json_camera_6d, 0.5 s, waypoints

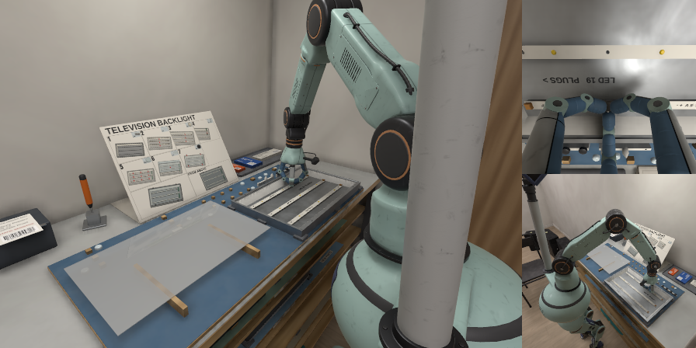R 116 39 1028, -1 93 38, -93 12 -33, 6, tips 0 -13 131, 10 5 131, -9 5 132. Base. Camera 440, 1 -93 -37
{"arm": {"position": [0.116, 0.039, 1.028], "rotation": [0.355, 0.358, -0.864, -0.935, 0.122, -0.334], "gripper": 0.006, "thumb": [0.000, -0.013, 0.131], "index": [0.010, 0.005, 0.131], "middle": [-0.009, 0.005, 0.132]}, "base": [0.000, 0.000, 0.000]}

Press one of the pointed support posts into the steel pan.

{"arm": {"position": [0.116, 0.048, 1.032], "rotation": [0.355, 0.353, -0.866, -0.935, 0.120, -0.335], "gripper": 0.000, "thumb": [0.000, -0.005, 0.127], "index": [-0.001, 0.000, 0.125], "middle": [0.002, -0.001, 0.124]}, "base": [0.000, 0.000, 0.000]}
